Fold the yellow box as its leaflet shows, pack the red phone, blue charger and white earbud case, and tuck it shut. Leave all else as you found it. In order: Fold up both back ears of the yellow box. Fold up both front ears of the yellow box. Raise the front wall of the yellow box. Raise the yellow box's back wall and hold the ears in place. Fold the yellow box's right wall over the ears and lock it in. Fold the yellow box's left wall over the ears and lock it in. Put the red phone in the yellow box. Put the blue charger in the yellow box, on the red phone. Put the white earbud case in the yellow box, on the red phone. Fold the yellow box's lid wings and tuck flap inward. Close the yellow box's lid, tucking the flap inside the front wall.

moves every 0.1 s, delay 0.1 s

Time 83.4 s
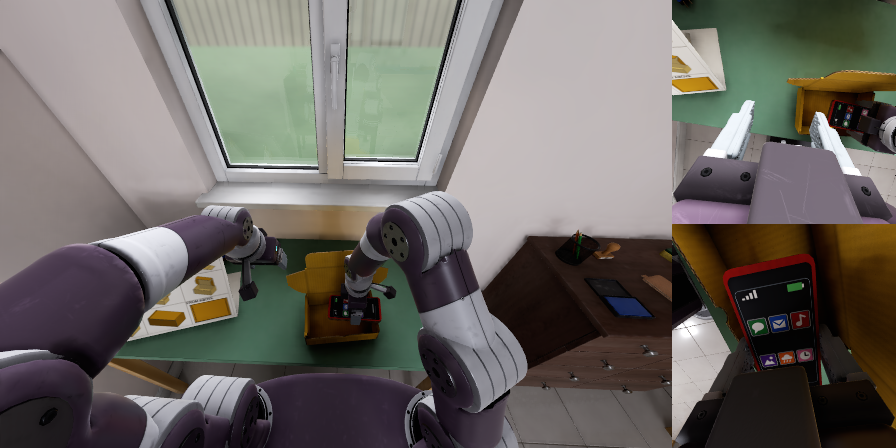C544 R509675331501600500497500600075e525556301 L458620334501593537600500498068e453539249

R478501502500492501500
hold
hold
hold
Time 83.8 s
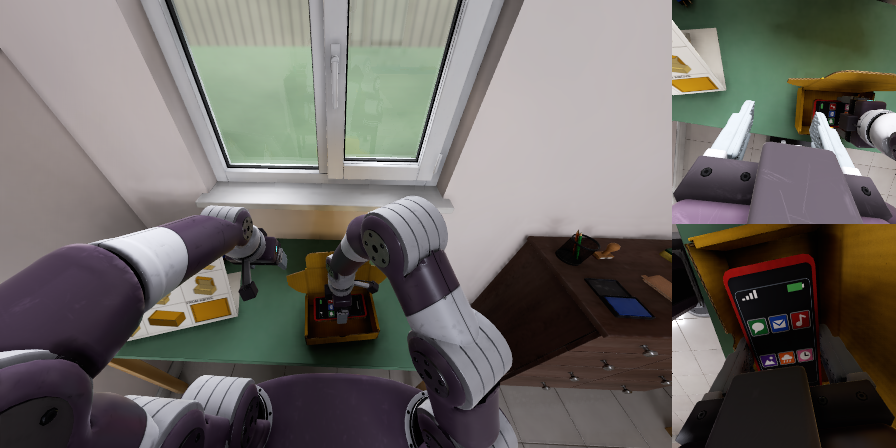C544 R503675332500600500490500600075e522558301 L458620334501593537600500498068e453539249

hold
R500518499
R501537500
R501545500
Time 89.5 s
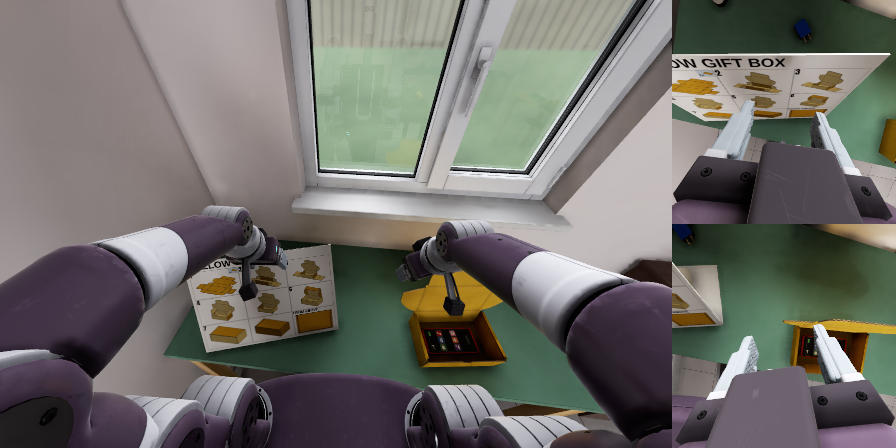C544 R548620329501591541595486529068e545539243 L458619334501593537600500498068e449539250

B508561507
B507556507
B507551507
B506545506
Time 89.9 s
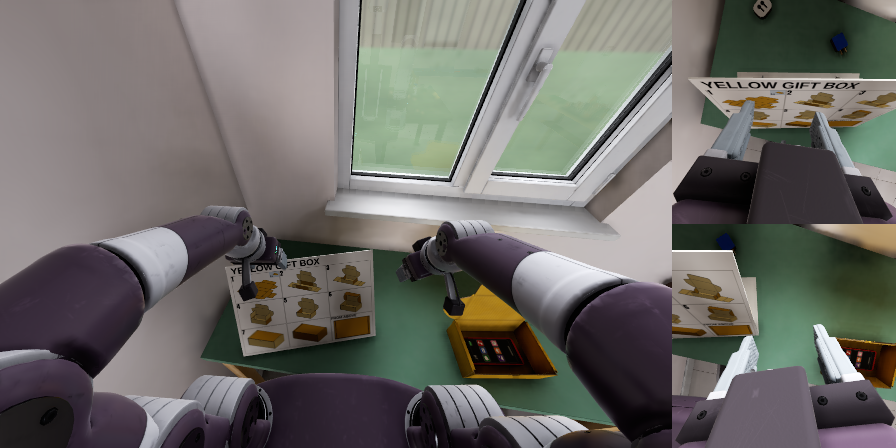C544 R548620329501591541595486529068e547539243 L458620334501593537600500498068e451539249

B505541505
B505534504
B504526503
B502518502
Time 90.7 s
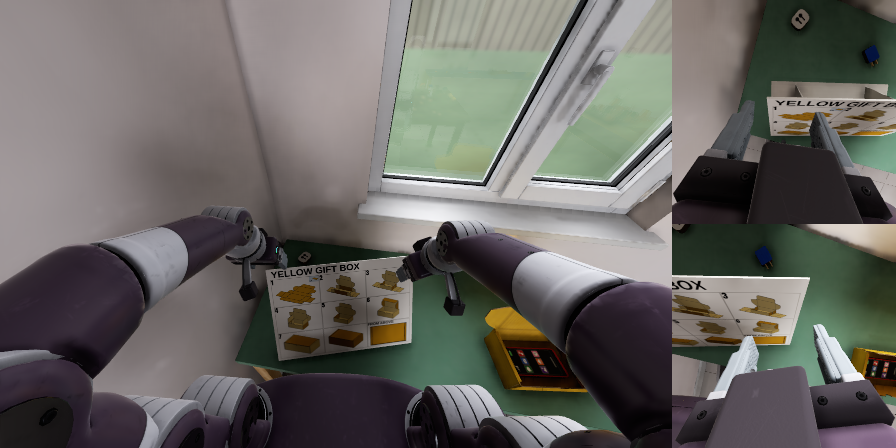C544 R548620329501591541595486529068e549539243 L458619334501593537600500498068e454539249

hold
hold
R490495522499492497503 L502497523500505500500
R481491544497483494500 L505495546500511501500
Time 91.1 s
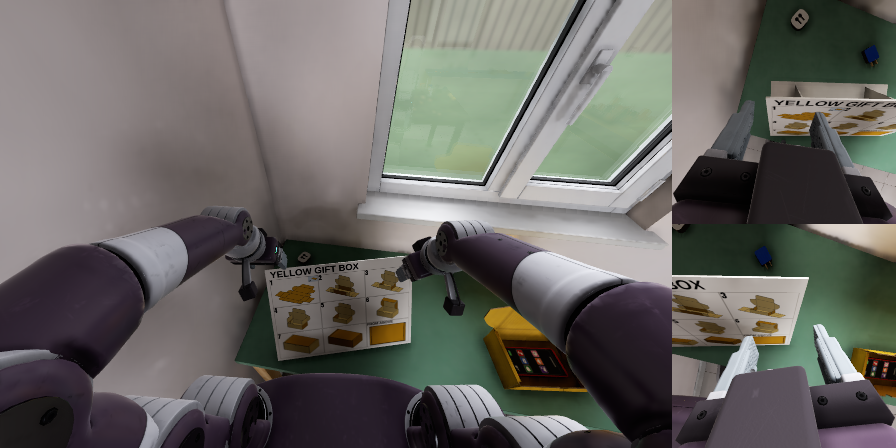C544 R547619331501591541594486531069e549539247 L458619336501593538600500497068e453538254

R477491554496480493497 L506500555499512502500
R477493553497480493500 L506506554499511502500
R477502550497480494500 L505514549498511502500
R478512548495480494500 L504521546498510503500
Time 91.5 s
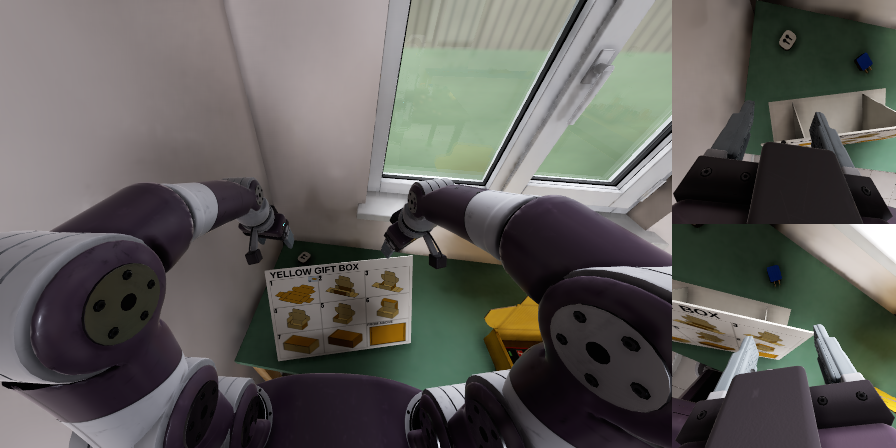C544 R537616352500594535579479558068e546539271 L460620358505594534598502479068e454540277

R479519547494480494500 L505524546498509504500
R480525545495480494500 L505526546497509504500
R484535537495482495503 L505532540497509503500
R487544527494485497500 L504539533497508503500
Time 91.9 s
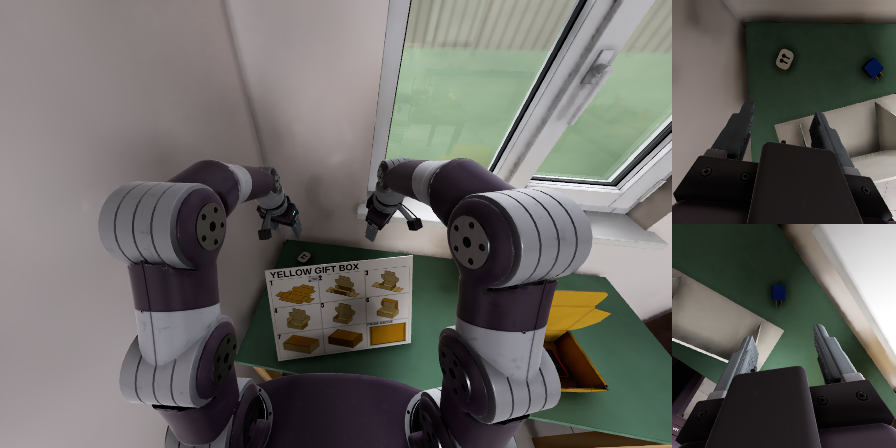C544 R529626372500597525557480580069e540548296 L462632378504596528594506466068e456550301

R489550521494486498497 L504542529496508503500
R491552519495487498500 L504543529496509503500
R495554511496492498500 L504545527496508502500
R498557502498498500500 L503547522496507502500
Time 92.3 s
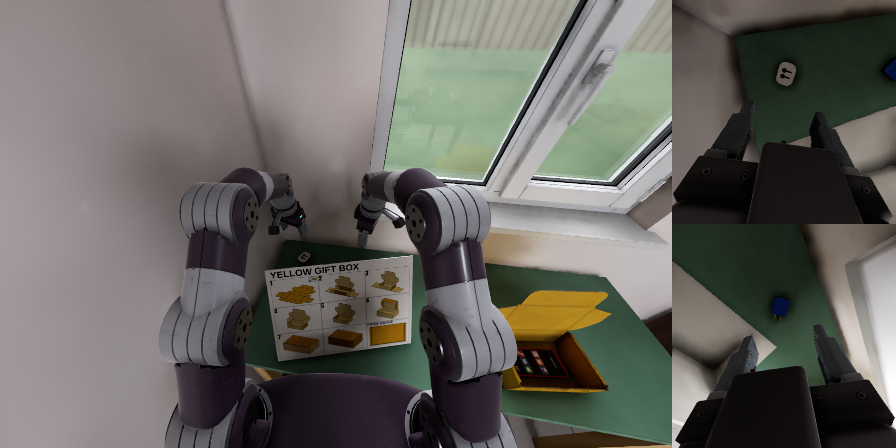C544 R524648381500599515539487591068e536562313 L464651391503598520588507453068e457566320

R501557498498504501500 L502549514496505502500
R504556498498510501500 L502552508495503501500
R508556500497519502503 L502553506495502501500
R511552501496525503500 L501549505495502501500
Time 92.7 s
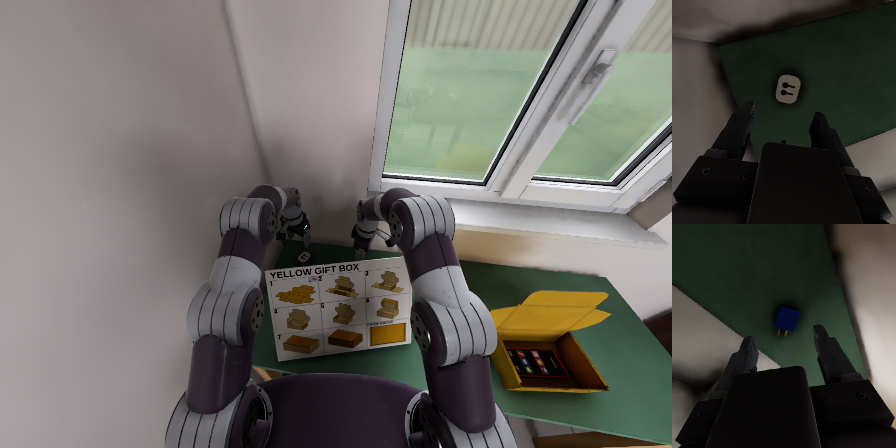C544 R525673381500599510548491587068e535575323 L465673397502599511585504447068e458584332

R508532499498517502497 L500531503497502501500
R503509499500506500500
L500499498
R500499498
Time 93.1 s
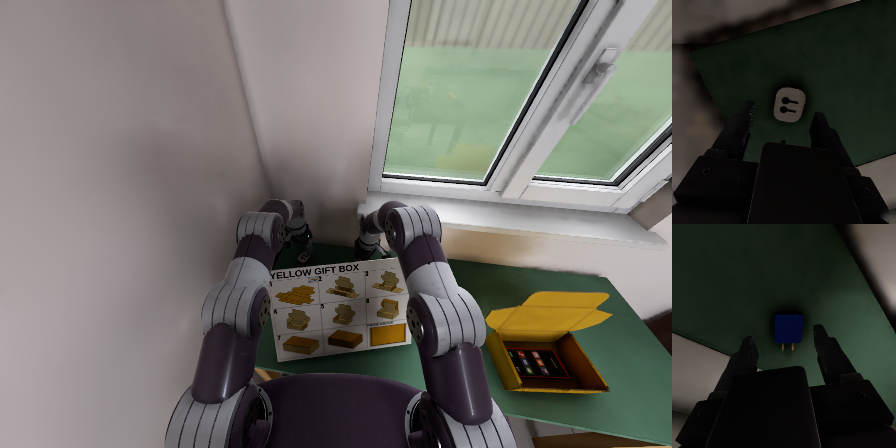C544 R527685381500600507565495576068e536581326 L465684398501600507584503445068e459592334

hold
hold
hold
R500498499500500500503
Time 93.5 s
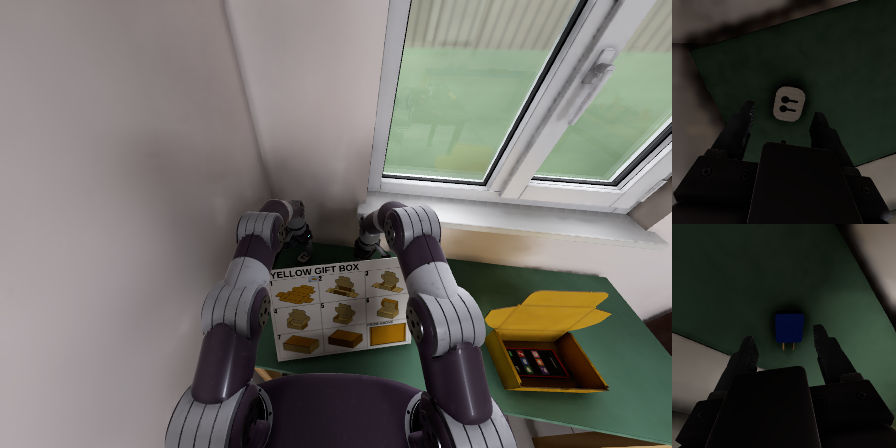C544 R527685381500600507565495576068e536581326 L465684399501600507584503445068e459592334

hold
R500499499500500500497
hold
L501498499
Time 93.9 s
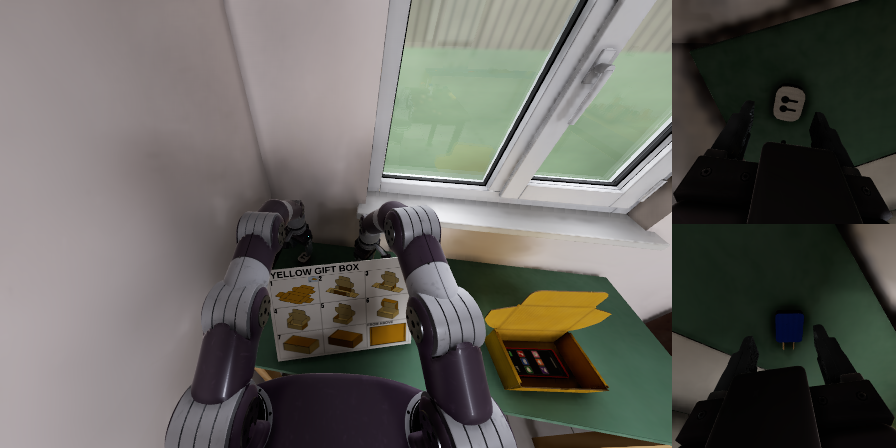C544 R527685381500600507565495576066e536581326 L465684399501600507584503445068e459592335

R501499498 L501497498
hold
hold
hold
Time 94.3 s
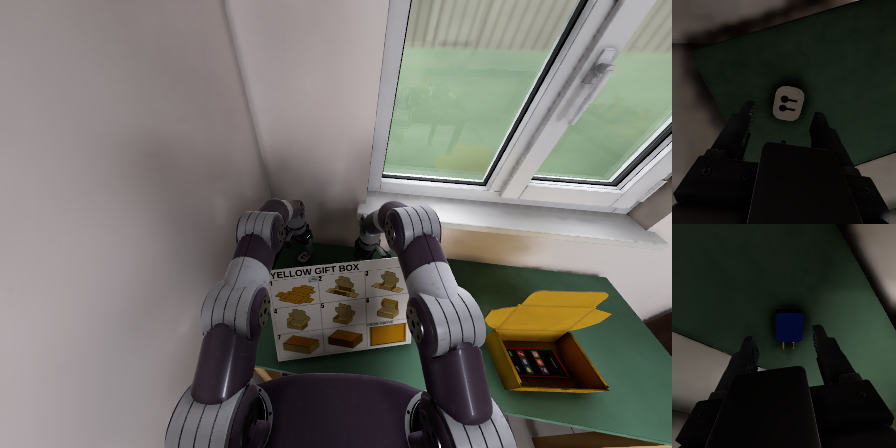C544 R528685381500600507565495576066e536581326 L465684398501600507584503445068e459591334

R502508500499505502500 L501508498499500499500
R504516501499510503500 L502516497499499499500
R505518501498512503500 L502519497499499499500
R504517501498512502500 L503519496498500499500
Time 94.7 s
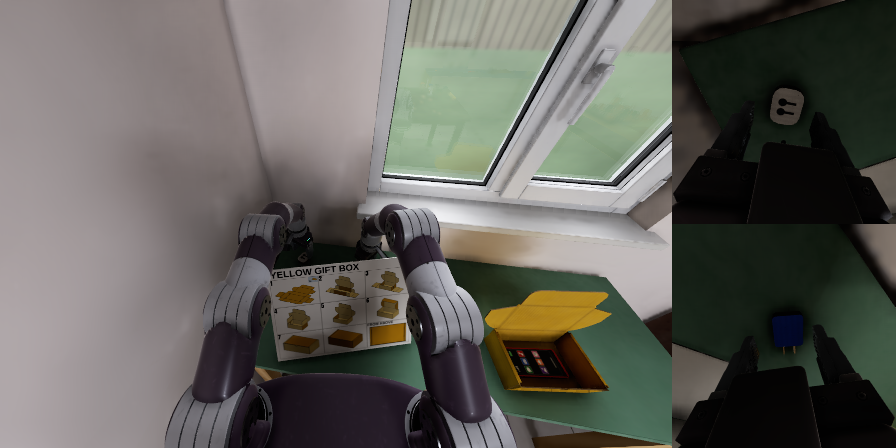C544 R529690382498600505574499567066e537585329 L465690398502600505584501446068e459595336

R503517499499507501500 L502517497
R501516499 L500516498
R500511499 L500511498
R500506499501500500497 L500506499501499500497
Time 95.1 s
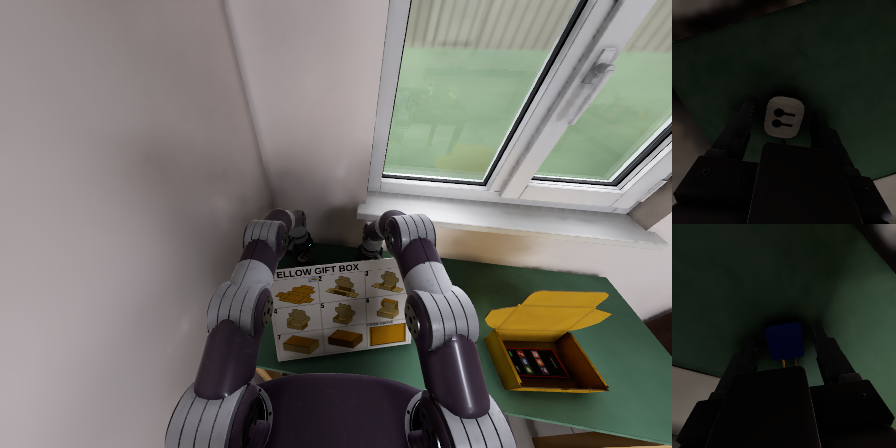C544 R530697382497600503578500563066e538591331 L466697397503600504584500446068e459601337

R500502499 L500502499
R500500499500500500497 L500500499500500500497
hold
R500499499500500500497 L500499499500500500497
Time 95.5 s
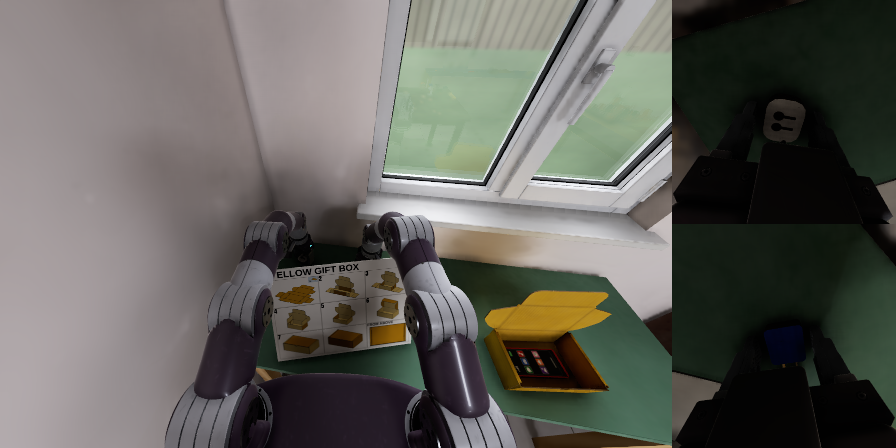C544 R530698382497600504578500562060e538591331 L466698397503600504584500446062e459601337

R500499499
R500499499500500500497 L500499499500500500497
hold
R501499499500500500497 L500499499500500500497
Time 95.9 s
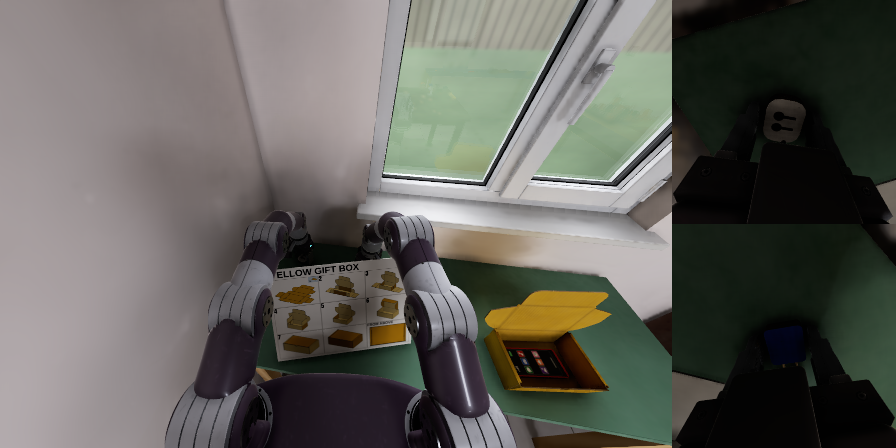C544 R530698382497600504578500562054e538591331 L466698397503600504584500446056e459602337

hold
R500499499501500500497 L500498499501500500497
hold
R500498499500500500497 L500499498500500500497
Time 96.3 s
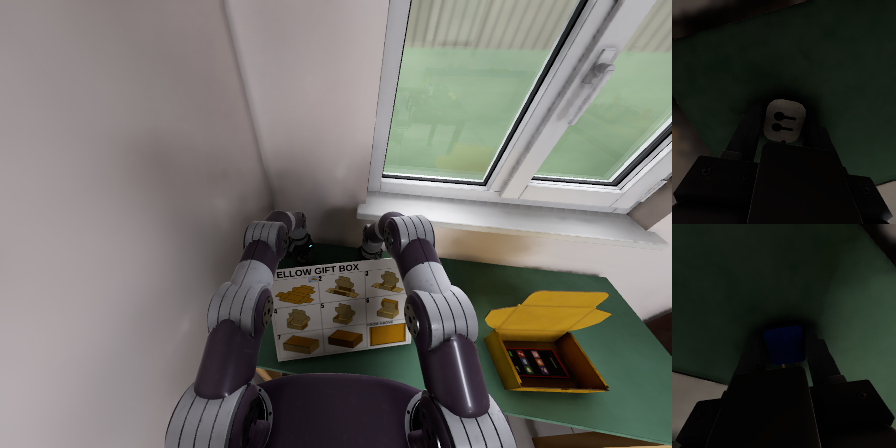C544 R530698382497600504578499562048e538591331 L466698397503600505584500446050e459601337

hold
R500499500500500500497 L500499499500500500497
hold
R500499499500500500497 L500499499500500500497
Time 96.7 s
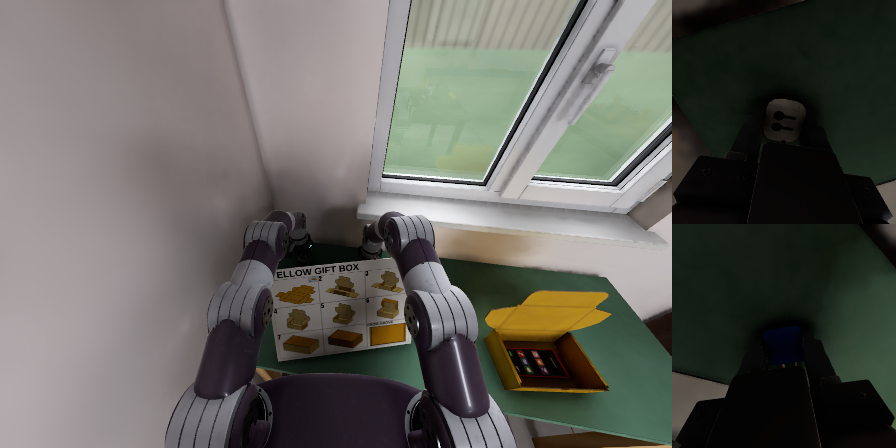C544 R530698382497600504578500562042e538591331 L466698397503600504584500446044e459601337

hold
R500499499500500501497 L500499499500500500497
hold
R501499499500500500497 L501499499500500500497
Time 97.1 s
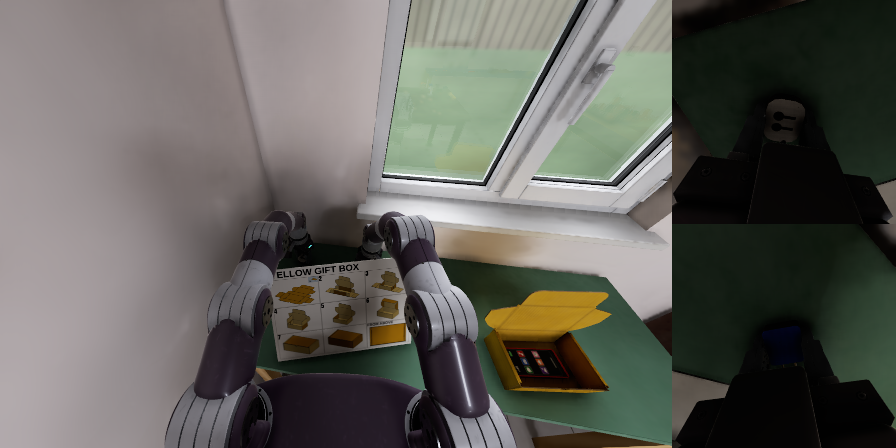C544 R530698382496600504578500562039e538591331 L466698397503600504584500446041e459601337

hold
R500498499 L500497499500500500497
R500489499 L500488499
R499477499501498499500 L499477499
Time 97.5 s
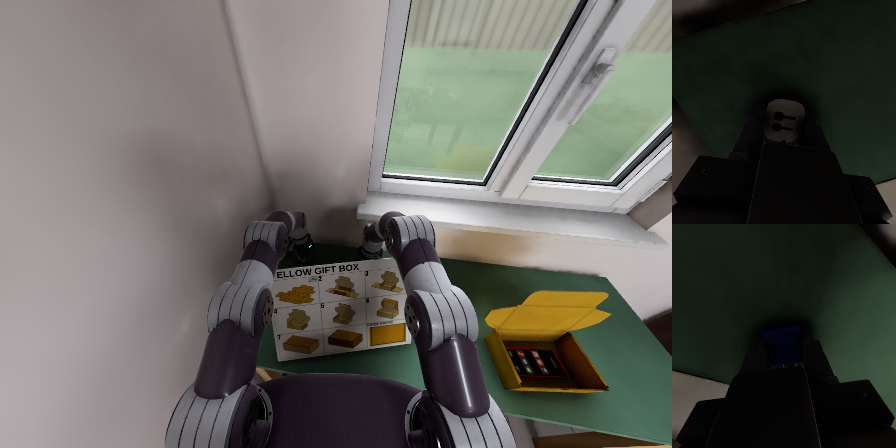C544 R530696382497600504578500562039e538590330 L466696397503600504584500446041e459600336

R495462497503488497500 L498462501502501501500
R491450495504476496500 L497451502504501502500
R488445495504471496500 L497446498505499501500
R488446496504472496500 L498446494506498499500
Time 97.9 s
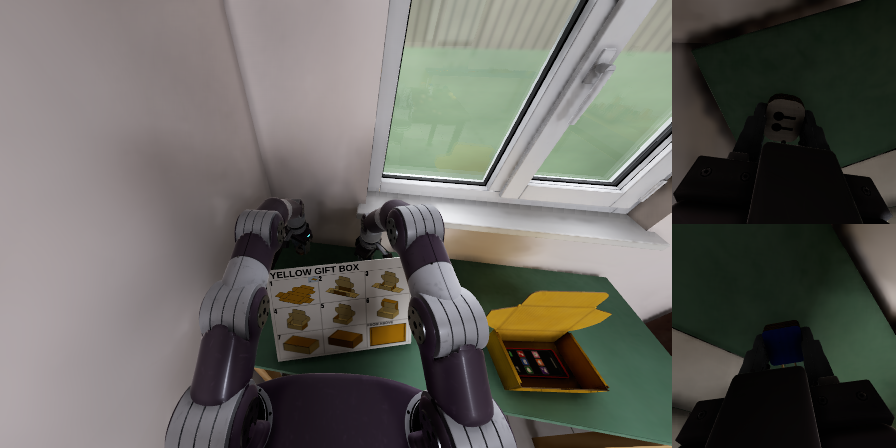C544 R526677381499600509556493582039e536575323 L465677398502600510584504446041e459585332

R492445499504480497500 L499445493506497499500
R496445499503489499500 L499447491506497499500
R499445500502495500500 L499450485505496498500
R501445499502500500500 L498452478504494498500
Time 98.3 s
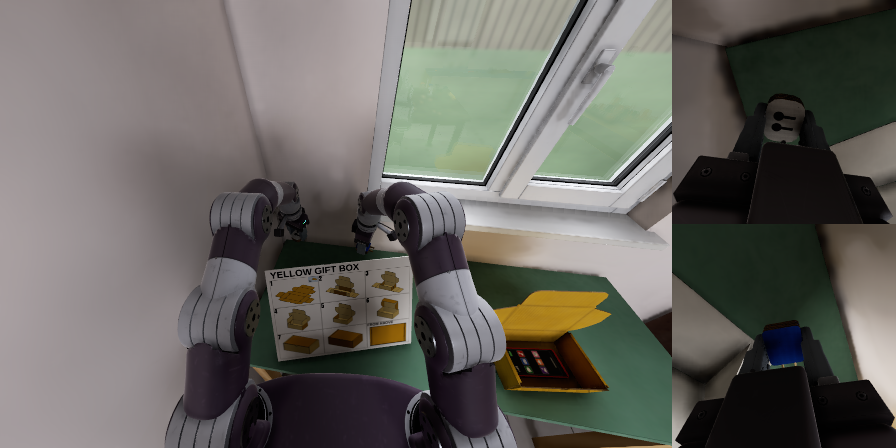C544 R524653381500599515538487592039e536562313 L464654394503598519587507451041e457567320

R504446492504506501500 L497453473504492498500
R508449483505510502500 L497455470504492497500
R510450478506512503500 L497456468504492497500
R511451475506514503500 L496458466504491497500
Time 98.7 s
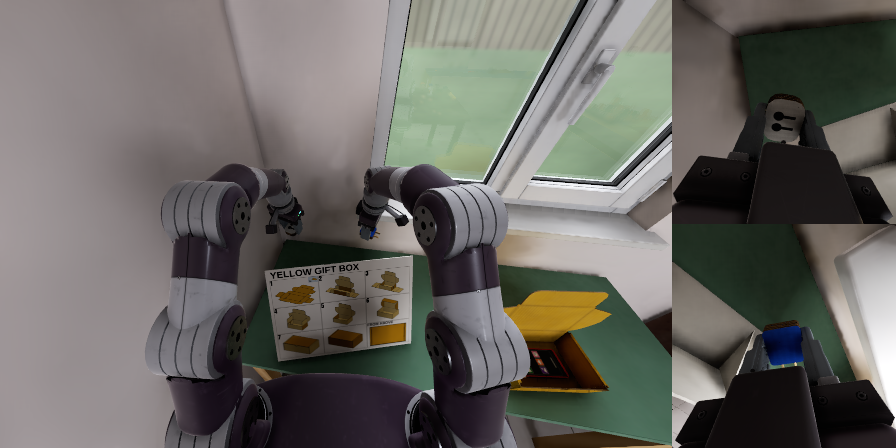C544 R527631375499597523550481585039e540550299 L463634382504596527592507462041e456551302

R514460468506516504500 L496464461504491497500
R517471460506518506500 L496471456503491496500
R519475456506518506500 L496474453503491496500
R520478454506519506500 L496476452503491496500
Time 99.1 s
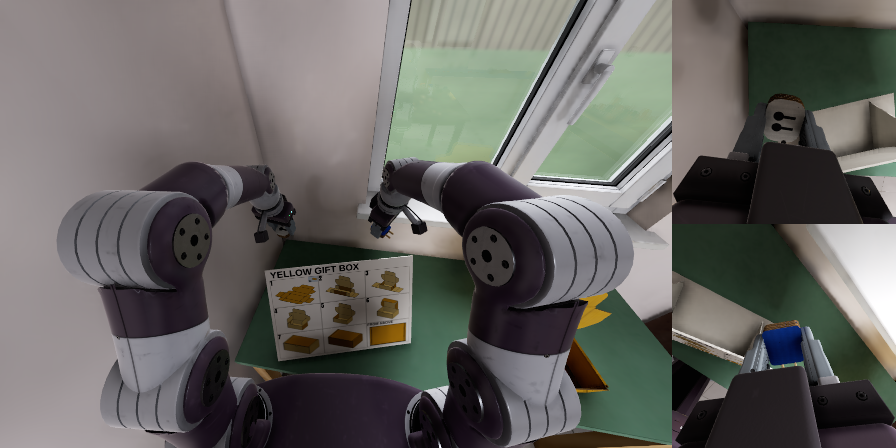C544 R534616360499594533571478567039e545540276 L461621364505594535597504475041e454541279

R522490452504523508500 L495482451502488496500
R523503452502526509500 L494490450501484496500
R524509453501528509500 L494498449500481495500e498496448
R523510455501527509500 L494502451500481495500
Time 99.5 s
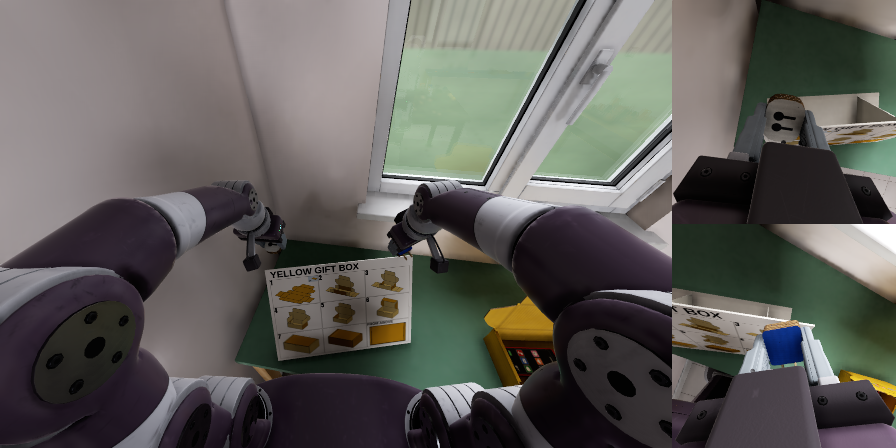C544 R544616340500592539593486534039e548538253 L458617342503592539600497498041e453539255

R514506472500516506500 L496503470500488497500
R505502490499506502500 L498502490499495499500
hold
hold
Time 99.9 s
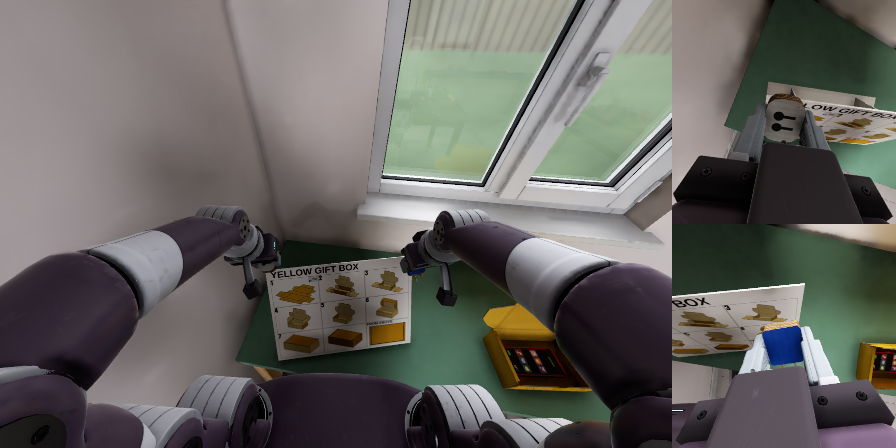C544 R547618332501592539598491520039e548539246 L457618335501592539599495509041e453539248

hold
R500500499
B499499500
B498494500
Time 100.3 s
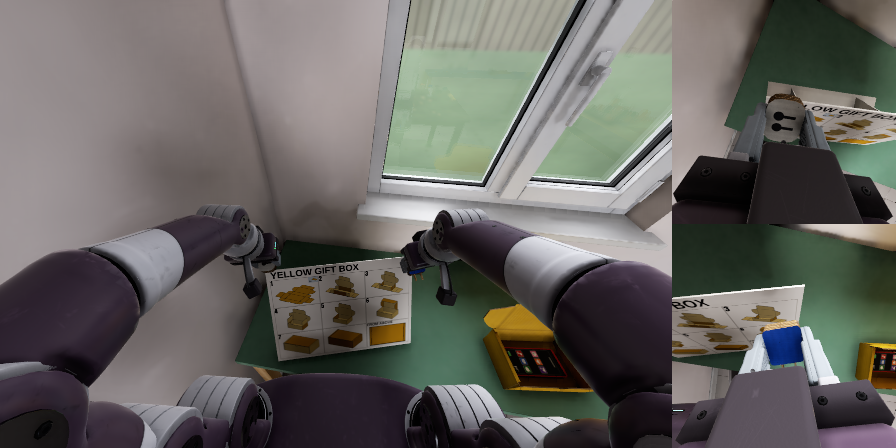C544 R547618333501592539598490520039e549539246 L457618335501592539599495509041e453539248

B496487500
B493480500
L504498499500500501500 B490474500
L503498498 B487468500
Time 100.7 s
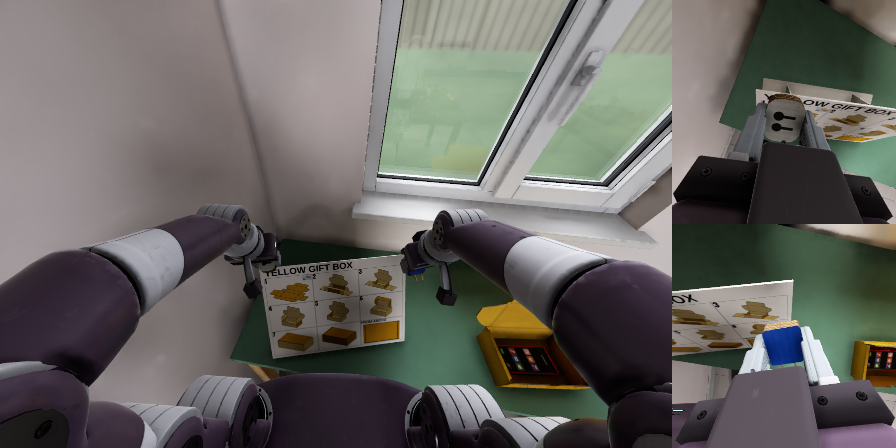C544 R548618332501592539598490520039e549539246 L458618335501592539599495509041e454539248

B485462500
B484457500
B482452500
B480447500
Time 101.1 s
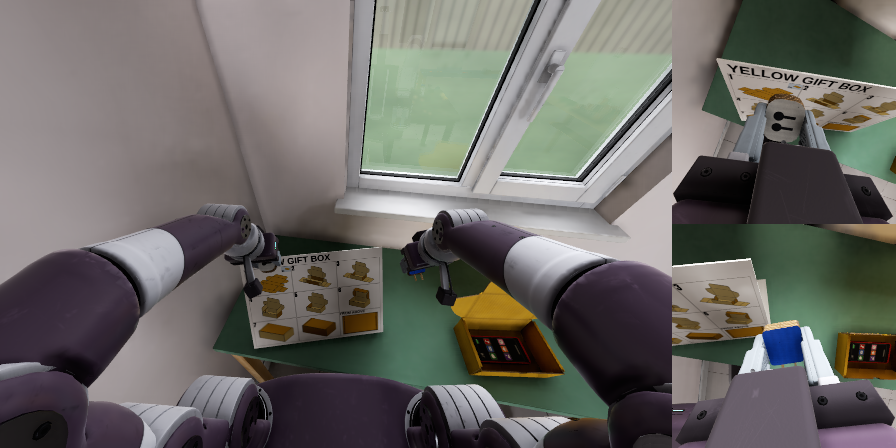C544 R548618332501592539598490520039e549539246 L458618335501592539599495509041e454539248

B479444500
B478440500
B476437499
B475436499
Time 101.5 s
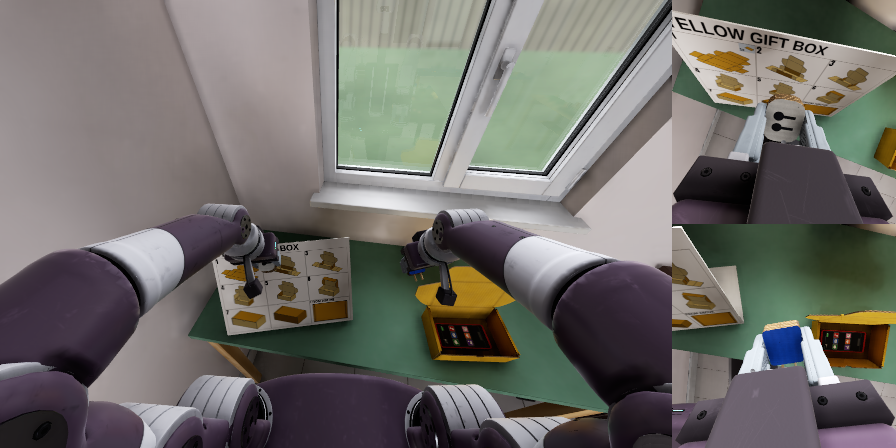C544 R547618333501592539598491520039e549539246 L457618335501592539599495509041e453539248

B475434500
B475433500
B475434500
B475434500
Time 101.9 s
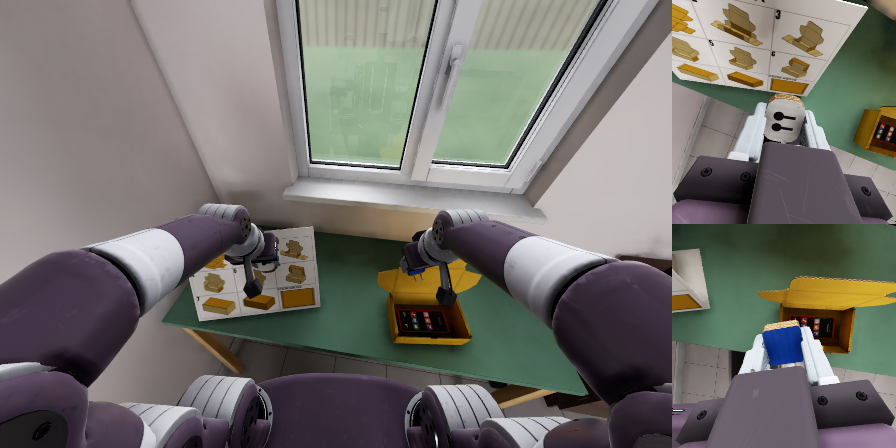C544 R547618333501592539598491520039e548539246 L457618335501592539599495509041e453539248

B476435500
B477438500
B477440500
B479444500
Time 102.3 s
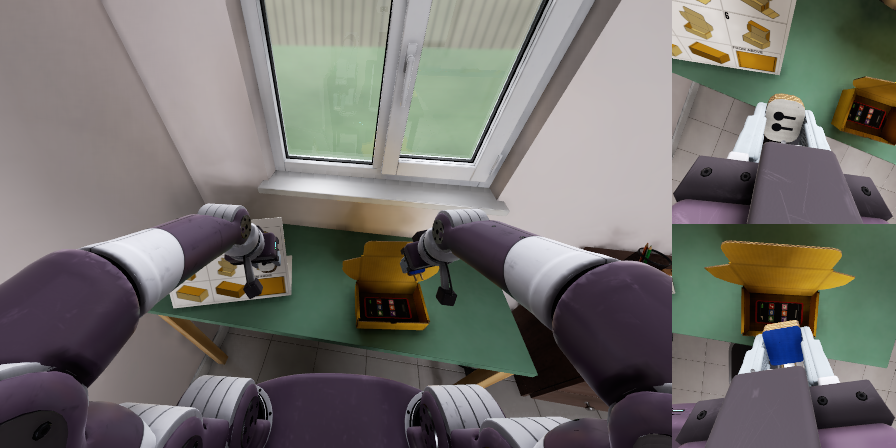C544 R547618333501592539598491520039e548539246 L457618335501592539599495509041e452539248

B480448500
B482453500
B484458500
B486462500
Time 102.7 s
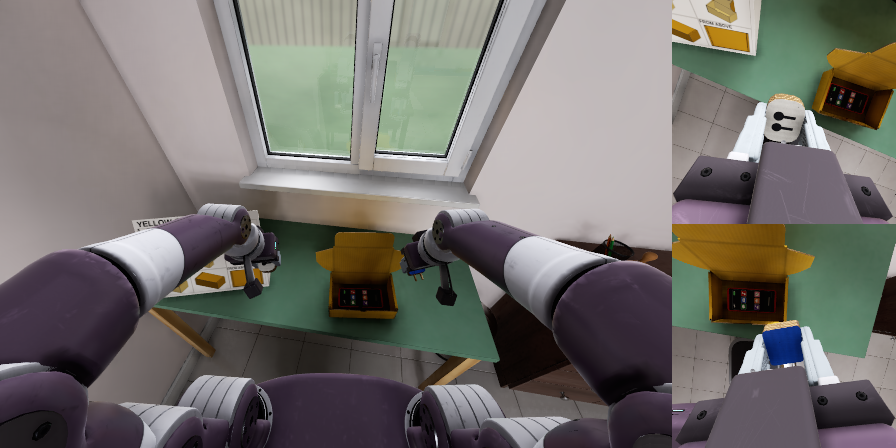C544 R547618333501592539598491520039e548539246 L457618335501592539599495509041e452539248

B488468500
B491475500
B493481500
B495488500
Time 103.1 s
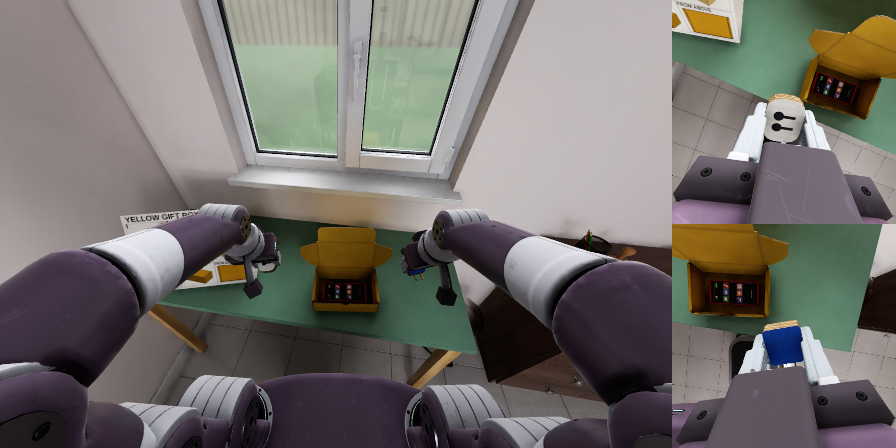C544 R547618333501592539598491520039e548539246 L457618335501592539599495509041e452539248

hold
hold
hold
hold
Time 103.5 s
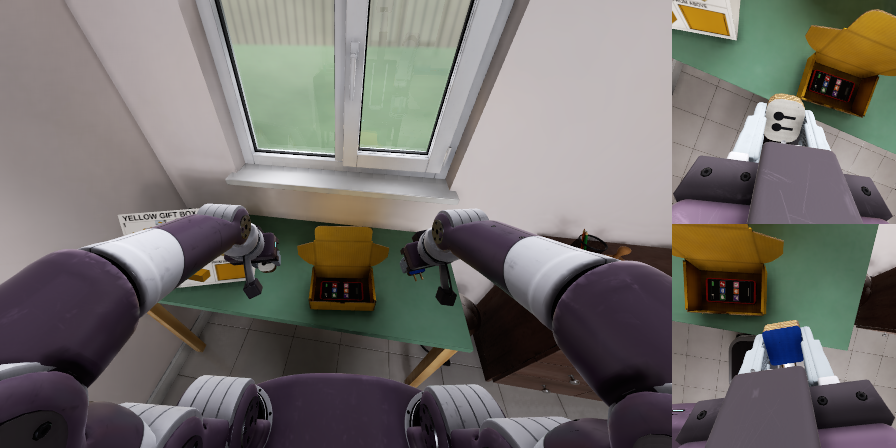C544 R547618333501592539598491520039e549539246 L457618335501592539599495509041e453539248

hold
hold
hold
hold
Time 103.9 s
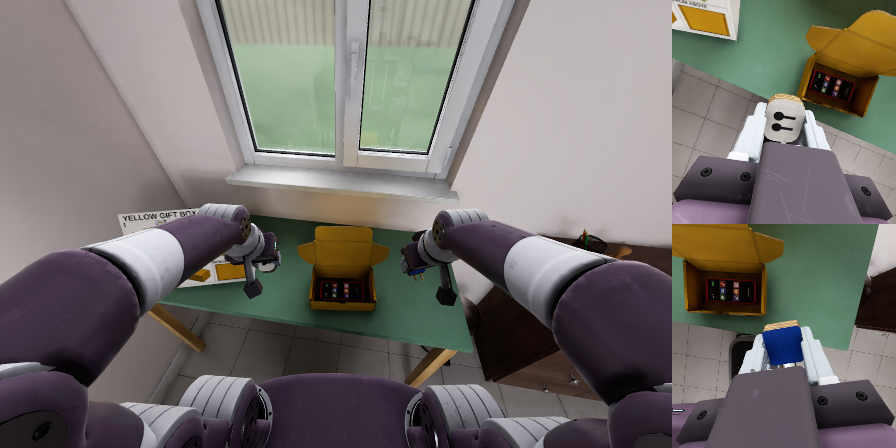C544 R547618333501592539598491520039e548539246 L457618335501592539599495509041e453539248

R489518509497488498500
R479537518494476496500e499495547
R476544522493471495500e497498558
R475544521494471496500e494503559 Le500499501
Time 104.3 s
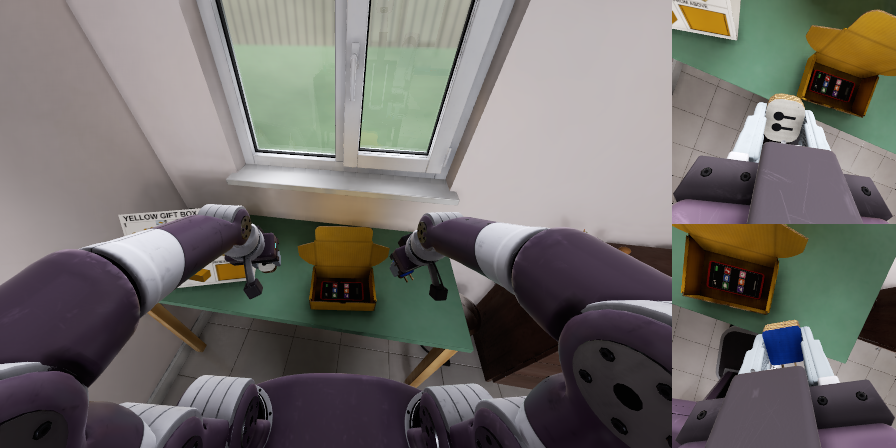C544 R540632339496595531587488548039e548539263 L457618335501592539599495509041e453539248

R475544520494471496500e492511557
R476543519494471496500e490517556
R476543519494471496500e487521555
R476544519494470496500e485525555
